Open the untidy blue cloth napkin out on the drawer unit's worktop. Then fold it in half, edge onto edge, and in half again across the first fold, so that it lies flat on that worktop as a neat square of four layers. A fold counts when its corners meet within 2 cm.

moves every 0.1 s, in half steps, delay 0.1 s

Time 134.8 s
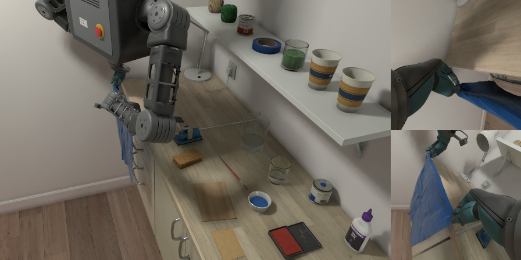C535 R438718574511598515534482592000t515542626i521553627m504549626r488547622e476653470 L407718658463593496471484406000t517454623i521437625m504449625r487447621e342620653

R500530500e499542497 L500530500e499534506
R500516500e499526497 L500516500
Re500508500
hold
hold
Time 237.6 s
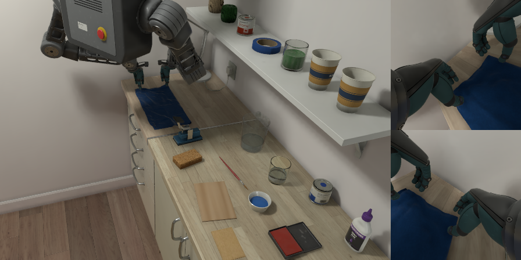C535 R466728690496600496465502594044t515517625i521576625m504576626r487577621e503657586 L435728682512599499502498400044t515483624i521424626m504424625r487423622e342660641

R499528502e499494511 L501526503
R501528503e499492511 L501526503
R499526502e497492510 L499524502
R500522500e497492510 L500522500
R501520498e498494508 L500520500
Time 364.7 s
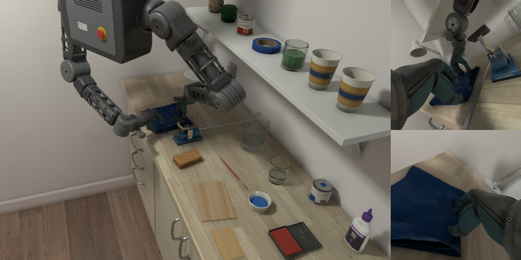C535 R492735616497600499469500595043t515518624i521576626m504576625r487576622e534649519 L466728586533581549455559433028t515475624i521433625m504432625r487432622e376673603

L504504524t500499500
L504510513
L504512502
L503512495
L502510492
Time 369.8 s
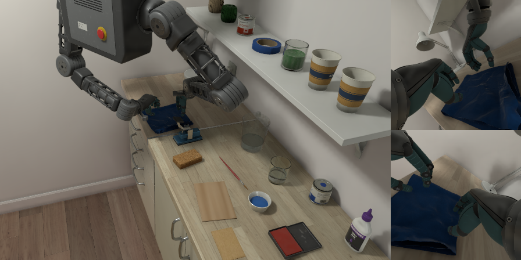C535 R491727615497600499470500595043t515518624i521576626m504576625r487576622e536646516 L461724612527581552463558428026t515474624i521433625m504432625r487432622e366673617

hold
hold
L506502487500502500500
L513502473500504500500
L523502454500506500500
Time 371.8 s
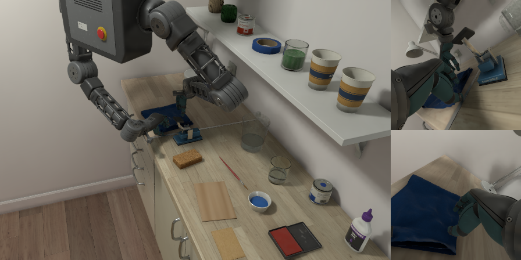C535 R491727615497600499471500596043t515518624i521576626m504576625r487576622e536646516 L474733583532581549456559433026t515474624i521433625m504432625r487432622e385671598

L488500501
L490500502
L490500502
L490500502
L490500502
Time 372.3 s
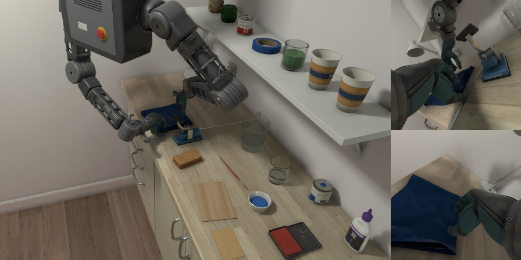C535 R491727615497600499471500596043t515518624i521576626m504576625r487576622e536646516 L471733584532581549455559433026t515474624i521433625m504432625r487432622e382672599

L490500502
hold
hold
L500500500
hold
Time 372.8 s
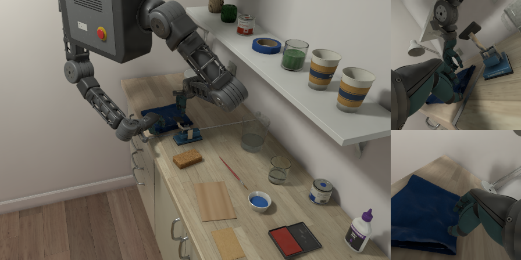C535 R491727615497600499471500596043t515518624i521576626m504576625r487576622e536646516 L469733584532581549455559433026t515474624i521433625m504432625r487432622e381672600

hold
L498496495
L498492490
L499482488
L500474496
L497468505
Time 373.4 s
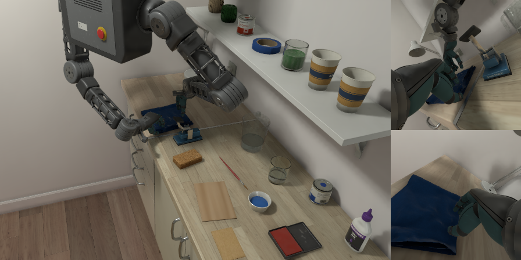C535 R491727615497600499471500596043t515518624i521576626m504576625r487576622e536646516 L469731583532581549455559433026t515474624i521433625m504432625r487432622e380672599

L495470518
L488480541500496500500
L483490565500492500500e476506544
L478496579500490500500
L478496583500490500500
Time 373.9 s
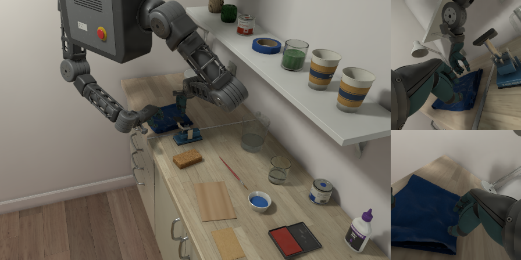C535 R491727615497600499471500596043t515518624i521576626m504576625r487576622e536646516 L466725590531581550457558431026t515474624i521433625m504432625r487432622e375673605

L477498580500490500500
L480498575500490500500
L486498560
L491498540501496498500
L493500519
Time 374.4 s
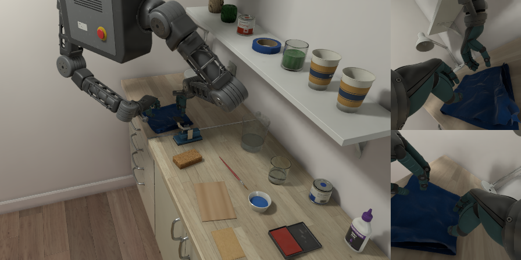C535 R491727615497600499471500596043t515518624i521576626m504576625r487576622e536646516 L461724610527581552463558428026t515474624i521433625m504432625r487432622e367673616

L497500505502498501500
hold
hold
L492500507497502501500
L483500516
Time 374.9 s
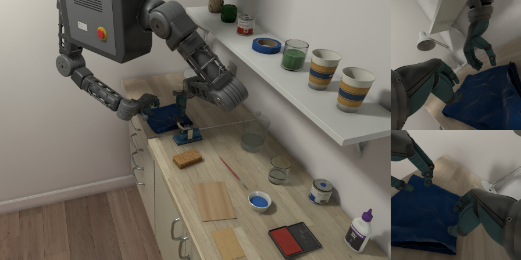C535 R491727615497600499471500596043t515518624i521576626m504576625r487576622e536646516 L461724612526581553464559428026t515474624i521433625m504432625r487432622e367672617

L469500531496504503500
L459498542495506502500e452486550
L452498547494508504500
R499500502 L454500546494508504500
L469508531
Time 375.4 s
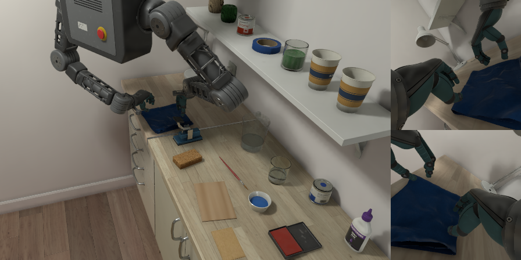C535 R491727615497600499471500596043t515518624i521576626m504576625r487576622e536646516 L452724620527584548459555427026t515474624i521433625m504432625r487432622e357670627

L482516518497502501500
L492520507
L496520504
L499518502
L500516500
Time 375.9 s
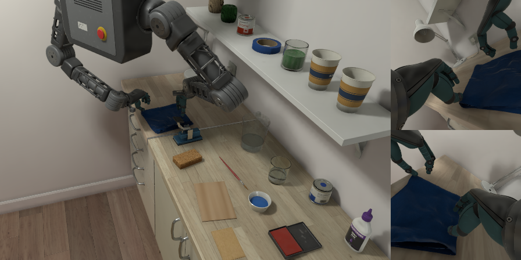C535 R491727615497600499471500596043t515518624i521576626m504576625r487576622e536646516 L447727625527585545457553427026t515474624i521433625m504432625r487432622e352667631

L499516502
L499516502
L499514502
L500510500
L499506502
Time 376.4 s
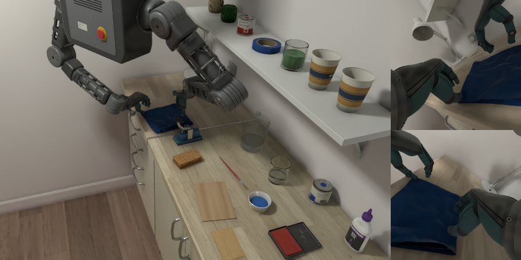C535 R491727615497600499471500596043t515518624i521576626m504576625r487576622e536646516 L447731626527585545457553427026t515474624i521433625m504432625r487432622e353668631

hold
L500502500
hold
L500500500
L500492500
L500484500
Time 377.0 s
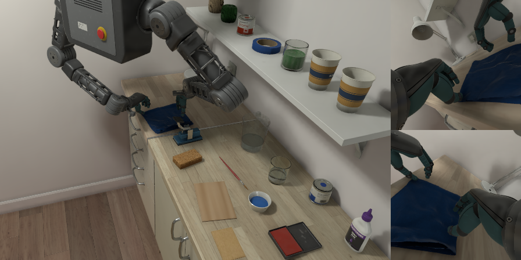C535 R491727615497600499471500596043t515518624i521576626m504576625r487576622e536646516 L447732626527585545457553427026t515473624i521433625m504432625r487432622e353668630

L500476500
L499472502
L497468505e493494514
L497466510
L500458518
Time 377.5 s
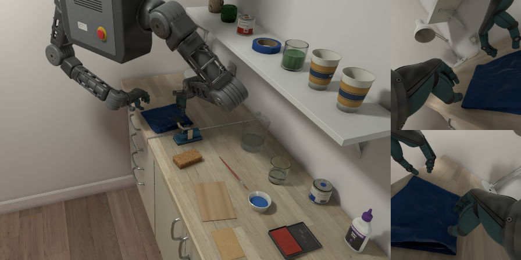C535 R491727615497600499471500596043t515518624i521576626m504576625r487576622e536646516 L447725626527585545457553427026t515474624i521433625m504432625r487432622e351667632

L497452523
L498458521
L497472514
L499486506
hold
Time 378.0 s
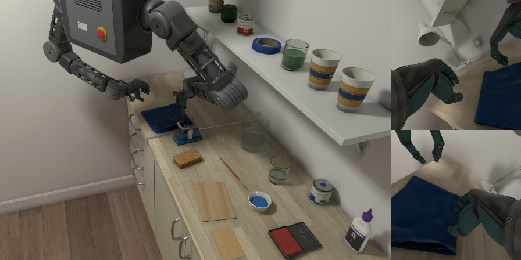C535 R491727615497600499471500596043t515518624i521576626m504576625r487576622e536646516 L447716631527585545457553427026t515474624i521433625m504432625r487432622e348664636

hold
hold
R498494499t500498500i500502500m500502500r500502500 L498496499t500503500i500497500m500498500r500497500
R496488498500502500500t500495500i500505500m500505500r500505500 L495492497499502502500t500506500i500494500m500494500r500494500
R497486496500504500500m500504500 L491490496496502503500t500506500
R496484496501504498500t500495500i500505500m500505500r500505500 L490488493t500506500i500495500m500495500r500495500
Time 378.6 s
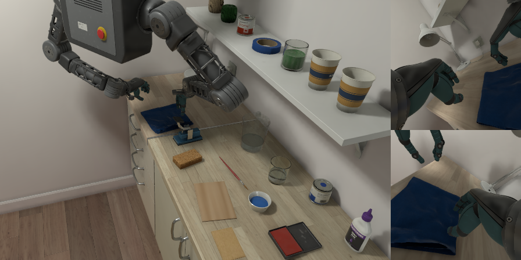C535 R491725615497600500472500596049t515515624i521579626m504579625r487579622e536646516 L446714631527585545456552427034t515477624i521429625m504428625r487428622e347664637

R496484494499504497500t500496500 L490488493496500503500t500505500i500495500m500496500r500495500
R496482496498504499500t500495500i500505500m500505500r500505500 L489486495496502503500t500505500i500494500m500495500r500495500
R495482497500504500500 L490486497496502503500t500505500i500494500m500495500r500495500
R495482497500504500500t500495500i500505500m500505500r500505500 L491486496t500505500i500495500m500495500r500495500
R495484493501504498500i500504500 L492488494497500501500t500506500i500495500m500495500r500494500
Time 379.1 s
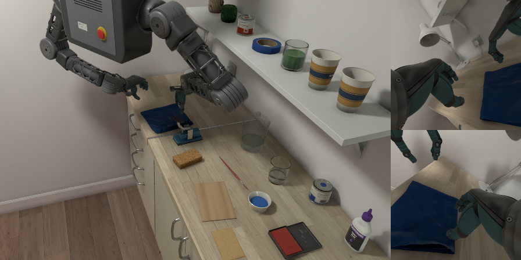C535 R489721614498600500475500597061t515509624i521585626m504585625r487586622e535645513 L443711629525587541454549426049t515485624i521421625m504421625r487421622e344662638

R496484494501504498500t500495500i500505500m500505500r500505500 L492488494496500503500t500505500i500496500m500495500
R495482497500504500500t500496500 L489488495496502503500t500506500i500495500m500494500r500494500
R495482497500504500500t500494500i500505500m500505500r500505500 L489488495495502502500i500496500
R495482497500504500500 L489488495t500506500i500494500m500494500r500494500
R496484496500504500500t500495500i500505500m500505500r500505500 L492486494496500503500
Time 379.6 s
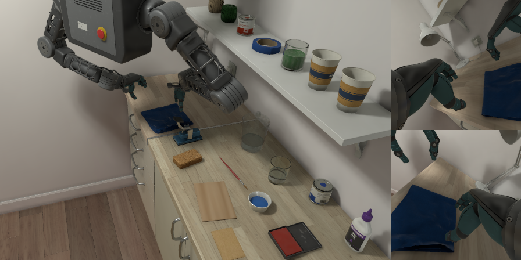C535 R488716613498600500479500598075t515502624i521592626m504592625r487592622e535645511 L441708628524589538453545424064t515493624i521414625m504413625r487413622e341660638

R496482496501504498500 L492488494496502503500t500507500i500494500m500494500r500494500e496496509
R496482496501504498500t500495500i500505500m500505500r501506500 L491488496496502503500
R496482496500504500500 L488488496t500507500i500494500m500494500r500494500
R496484496498504499500t501495500i500505500m500505500r500505500 L490486493496500503500i499495500m500495500r501495500
R496484496500504500500 L492488494496502503500t500506500i499493500m500493500r501493500
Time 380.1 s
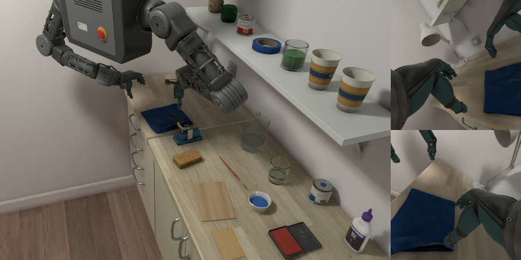C535 R487712612499600500483500598089t514495624i521599626m504598625r488599622e534644510 L438705626523591536451542424082t515502624i522405625m504405625r487404622e339659639

R495482497501504498500t500495499i500504499m500506500r500505500 L491488496496502503500t500505500
R496482496501504498500 L489488495t500506499i500496500m501494500r500494500
R496482496500504500500t500496499i500504499m501505500r500505500 L489486495497500501500t501505499i500495499m501495500r500495500
R496486496500504500500 L491488496496500503500t501504499i500495499m500495500r500495500
R496486498 L493490496496502503500
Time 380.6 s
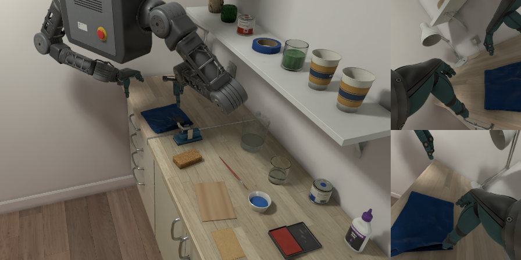C535 R486707611500600500486500599096t515489623i521604625m504606625r488606622e534644508 L435701624521592533449539423096t515510624i521396625m504396625r488395622e337657640

R496492498500502500500
Lm500499500
hold
hold
hold
